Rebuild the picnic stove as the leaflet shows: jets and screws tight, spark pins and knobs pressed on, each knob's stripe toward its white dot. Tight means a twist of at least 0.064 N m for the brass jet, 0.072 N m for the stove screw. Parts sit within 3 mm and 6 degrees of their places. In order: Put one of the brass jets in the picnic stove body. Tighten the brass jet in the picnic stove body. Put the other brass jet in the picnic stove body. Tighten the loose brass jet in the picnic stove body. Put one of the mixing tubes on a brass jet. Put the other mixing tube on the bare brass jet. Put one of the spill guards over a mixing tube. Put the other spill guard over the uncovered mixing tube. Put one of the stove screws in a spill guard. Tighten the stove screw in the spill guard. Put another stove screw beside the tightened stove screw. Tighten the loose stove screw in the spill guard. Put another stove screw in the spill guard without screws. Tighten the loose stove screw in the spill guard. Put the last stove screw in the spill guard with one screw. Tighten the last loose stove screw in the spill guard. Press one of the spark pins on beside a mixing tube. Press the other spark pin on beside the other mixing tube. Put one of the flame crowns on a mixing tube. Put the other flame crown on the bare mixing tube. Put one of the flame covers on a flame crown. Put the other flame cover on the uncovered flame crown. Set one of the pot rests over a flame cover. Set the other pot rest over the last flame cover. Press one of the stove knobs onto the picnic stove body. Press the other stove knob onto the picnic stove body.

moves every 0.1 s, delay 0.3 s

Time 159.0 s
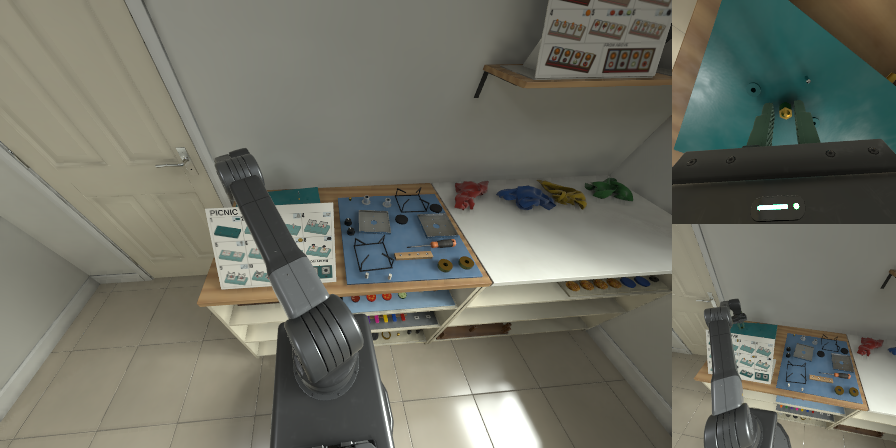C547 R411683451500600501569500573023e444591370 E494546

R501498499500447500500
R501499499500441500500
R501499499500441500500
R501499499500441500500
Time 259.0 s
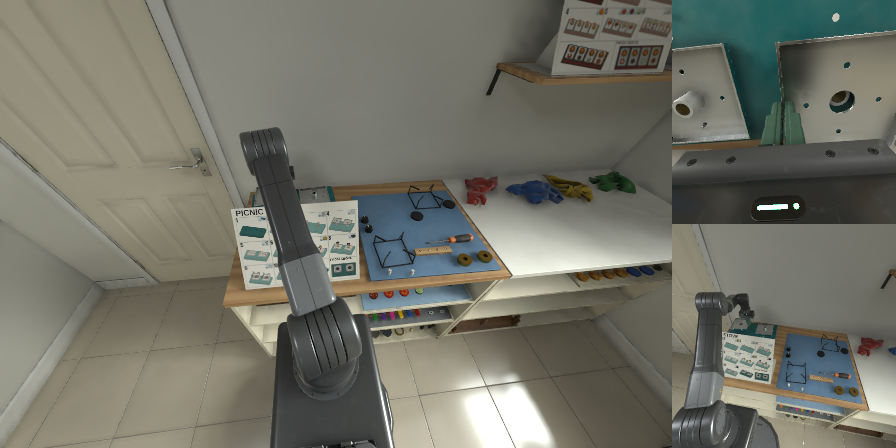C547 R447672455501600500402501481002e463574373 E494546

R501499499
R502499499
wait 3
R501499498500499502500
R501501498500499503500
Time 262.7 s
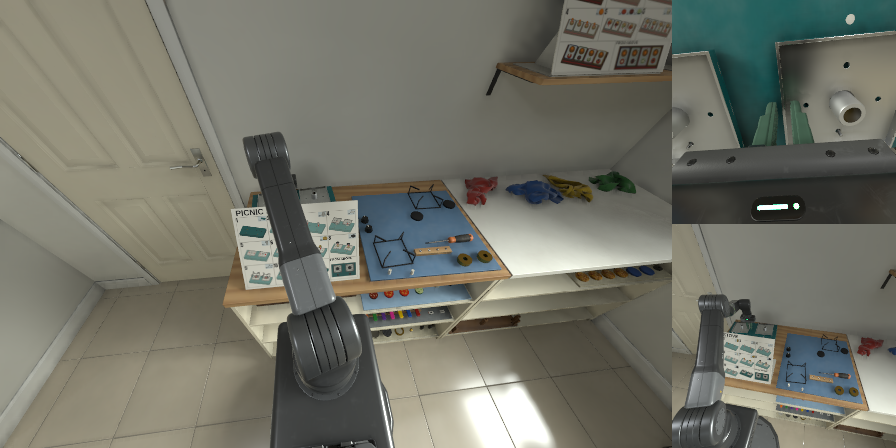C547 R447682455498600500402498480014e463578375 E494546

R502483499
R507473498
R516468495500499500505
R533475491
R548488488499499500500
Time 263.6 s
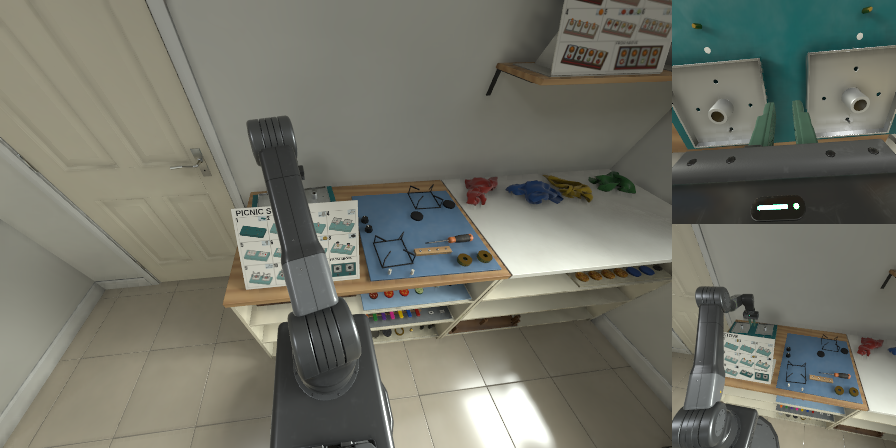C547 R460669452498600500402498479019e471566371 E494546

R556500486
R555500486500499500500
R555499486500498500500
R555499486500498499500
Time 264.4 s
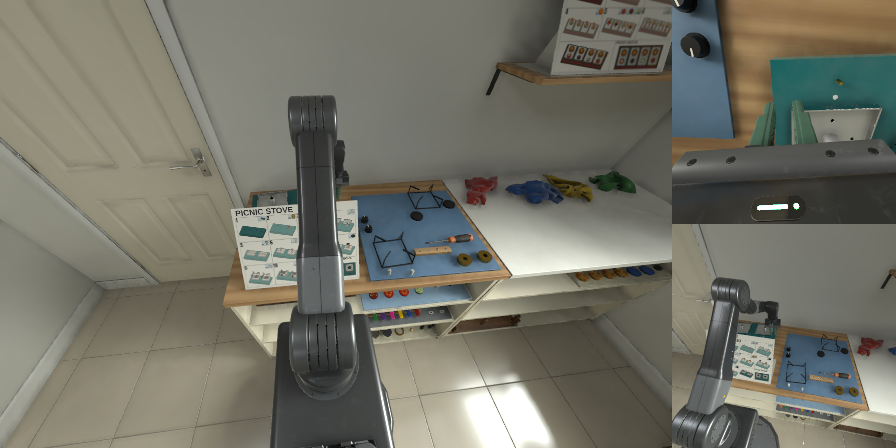C547 R507669441498600500403498474019e496554368 E494546

R553502480500499499500
R552503479500498499500
R551503478
R551504476500499500500
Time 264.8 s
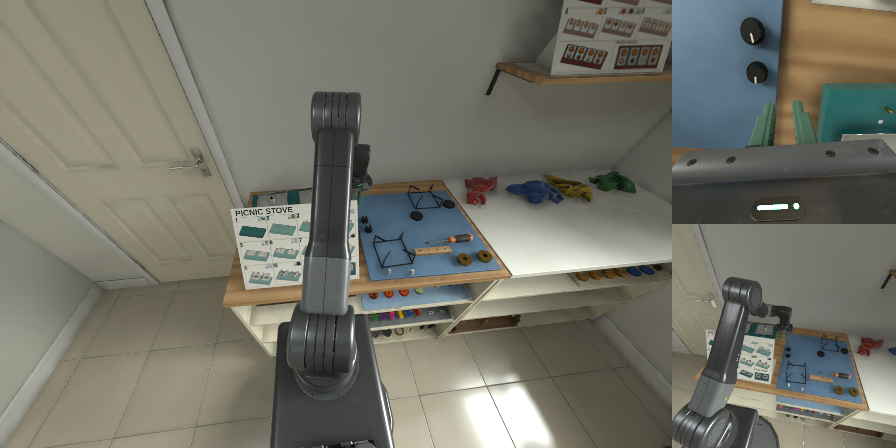C547 R530669434499600500404499472019e508552366 E494546

R550504474500499500500
R549505473500498500500
R549505473500498499500
R549505472
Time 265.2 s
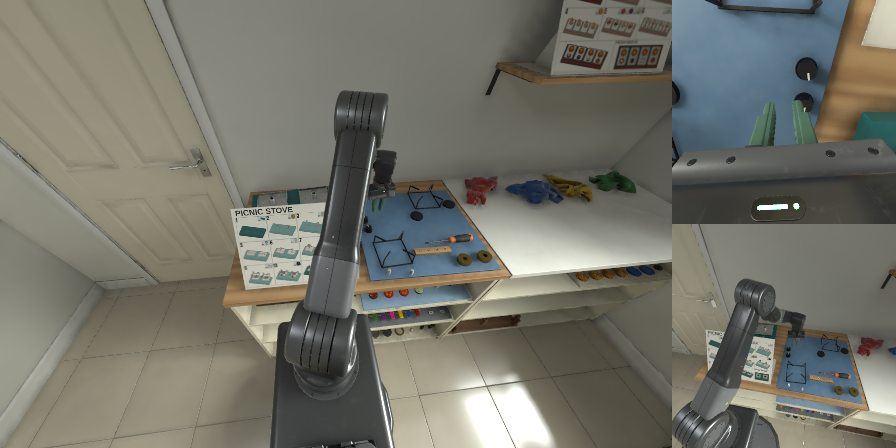C547 R553671425499600500405499470019e520552363 E494546

R548505472500499499500
R548506472500498500500
R548506472
R548506472500499499500
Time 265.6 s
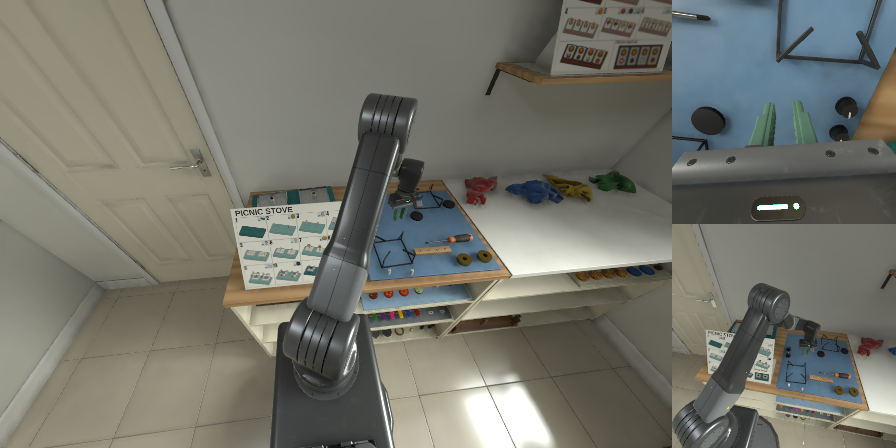C547 R574674414499600500405499468019e533552359 E494546

R548505472500498499500
R548506472
R546508473500499500500
R540510476500499499500
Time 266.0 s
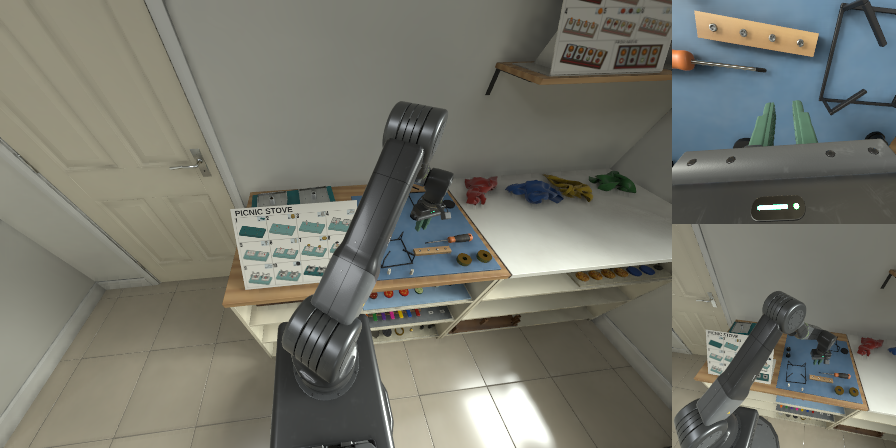C547 R595677402499600500406499466019e545555355 E494546

R527513484500499499500
R513514492
R504509496
hold
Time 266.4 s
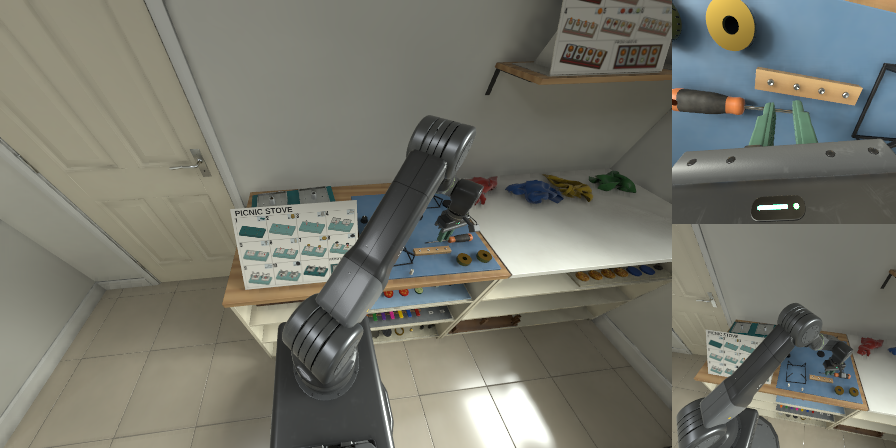C547 R614681392499600500407499464019e558561351 E494546

R499499499
hold
hold
hold
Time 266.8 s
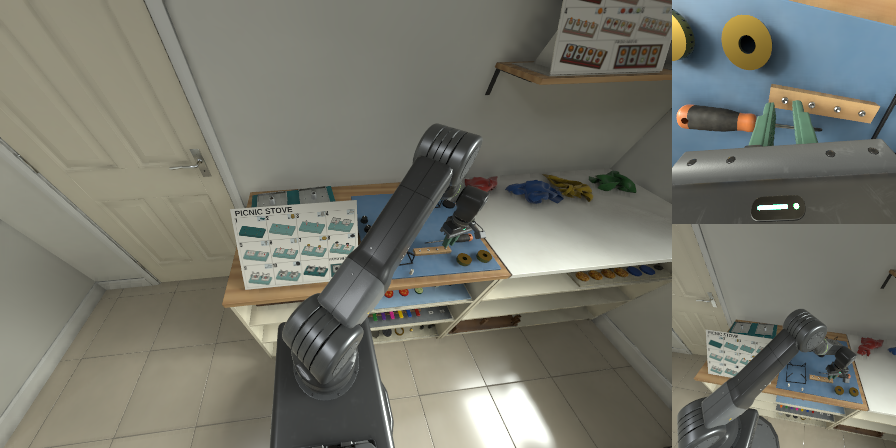C547 R618685390500600500407500463019e561564351 E494546

R498499499
R497498499
hold
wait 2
R500505498
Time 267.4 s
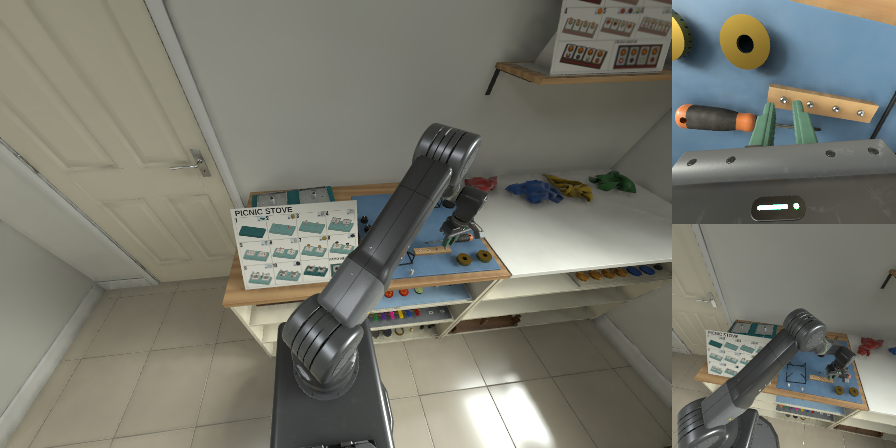C547 R617684390500600500407500463019e561564351 E494546

R500511498
R500513498
R500510499
R500505499
hold
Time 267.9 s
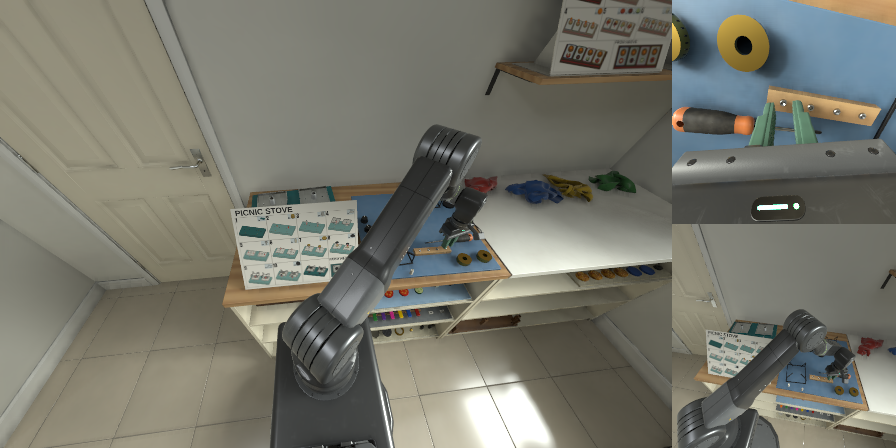C547 R618687389500600500407499463019e561565352 E494546

R499499499
R499499499501500499480
hold
R499499499500500500500
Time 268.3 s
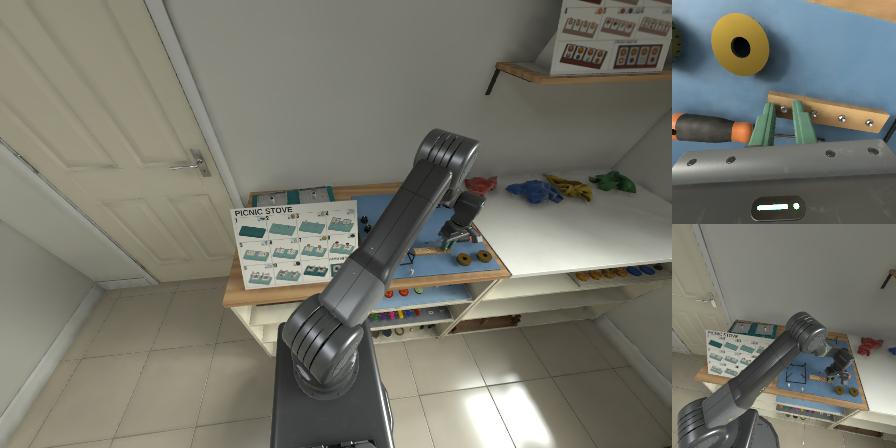C547 R618690389500600500407500463019e562567352 E494546

hold
hold
hold
hold
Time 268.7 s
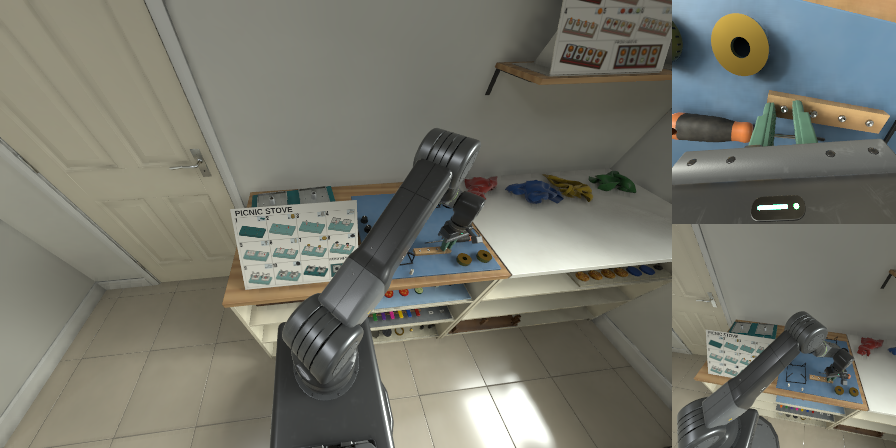C547 R618690389500600500407500463016e562567352 E494546

hold
R499492499
R499483499
R496473501
R491468504500498500500
R477473512500493500500
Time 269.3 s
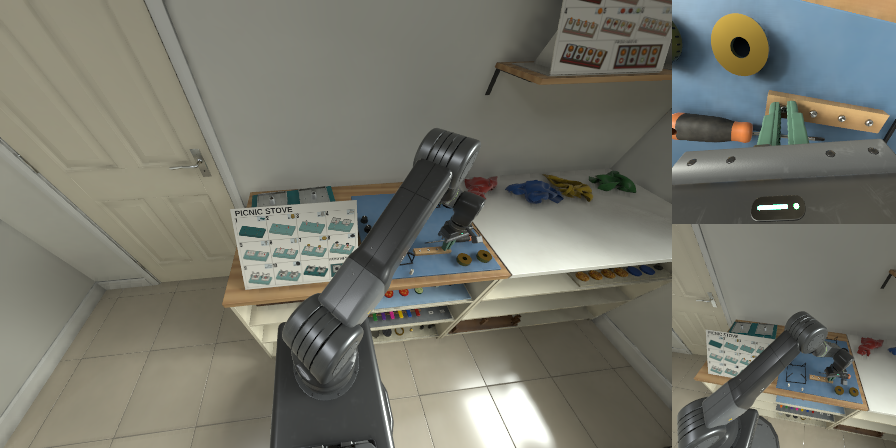C547 R618689389500600500407500463007e562566352 E494546

R462482520500488500500
R454490526500486500500
R453494527500486500500
R453496526500485500500
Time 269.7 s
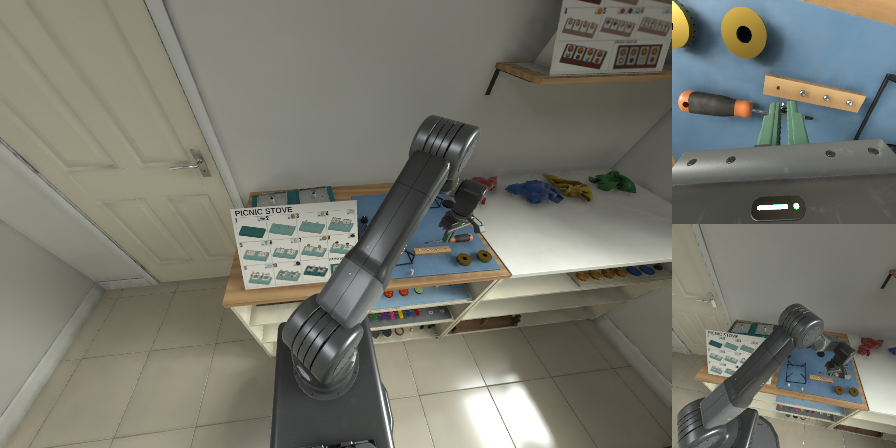C547 R613678392500600500409500459007e556558350 E494546

R453496526500485500500
R453495526500486500500
R453495526501486501500
R452496526501485501500
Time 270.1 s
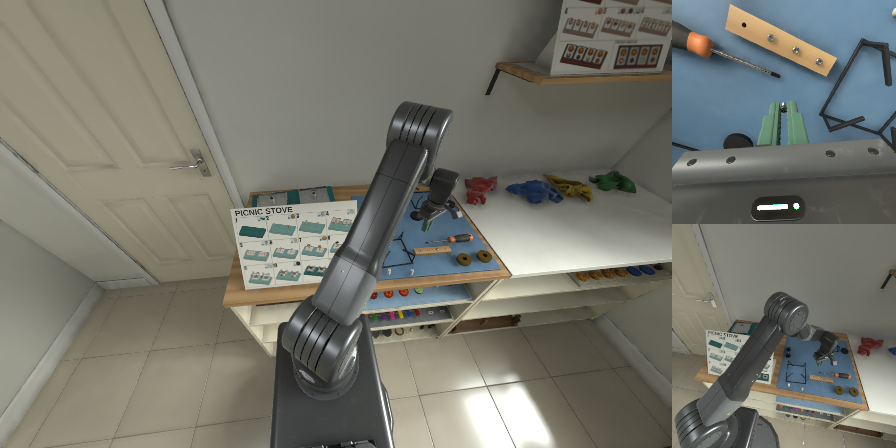C547 R594675403500600500419500441007e544554355 E494546

R452496526500485500500
R453496526500486500500
R453496526500486500500
R453496526500486500500
